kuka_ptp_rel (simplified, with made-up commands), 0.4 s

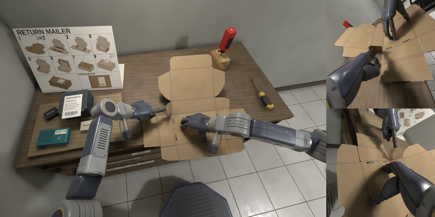R joints 30 47 -90 97 32 -62 26, 442 23 839, -2 -2 -100, 74 68 -3, 96, tips 15 -12 123, 21 106 124, 4 107 125, -13 107 122, -28 104 102. L joints 52 57 -77 64 96 -67 -73, 546 220 845, 6 -11 -99, -32 94 -13, 0, tips 27 -84 88, 26 -144 96, 5 -41 64, -10 -37 58, -21 -38 54. Torso joints 595. Base. Camera 239 217 1473, 48 -12 -87, -20 -98 2

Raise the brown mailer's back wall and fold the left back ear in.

R: PTP_REL {A1 0.00, A2 -0.07, A3 -0.06, A4 -0.17, A5 -0.03, A6 0.16, A7 -0.06}
R: SET_middle({middle_x 1.1, middle_y -0.6, middle_z -0.2})
L: PTP_REL {A1 -1.02, A2 -1.92, A3 -3.18, A4 6.38, A5 -2.75, A6 4.21, A7 7.09}
L: SET_index({index_x 2.9, index_y -1.8, index_z -2.4})
SET_torso({t1 0.9})
